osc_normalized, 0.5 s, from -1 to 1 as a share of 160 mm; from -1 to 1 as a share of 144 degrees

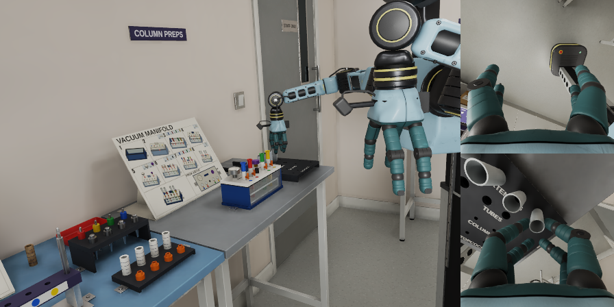R 402 -565 82, 0 0 -100, 21 -98 0, 17, tips 19 -17 131, 19 16 131, -19 11 130, -19 -13 130. L 291 417 266, 0 0 -100, 0 -100 0, 112, tips 19 66 131, 19 -66 131, -19 -66 131, -19 66 131. Base. Camera 510 972 451, 7 -97 -23, -99 -5 -9

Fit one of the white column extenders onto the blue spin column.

[0.003, 0.002, 0.173, 0.000, 0.000, 0.000, 0.99, 0.000, 0.038, -0.020, 0.000, -0.065, -0.033, 0.000, -0.054, -0.026, 0.000, 0.055, -0.026, 0.000, 0.000, 0.000, 0.000, 0.000, 0.000, -1.00, 0.000, 0.000, 0.000, 0.000, 0.000, 0.000, 0.000, 0.000, 0.000, 0.000, 0.000, 0.000, 0.000, 0.000, 0.000]
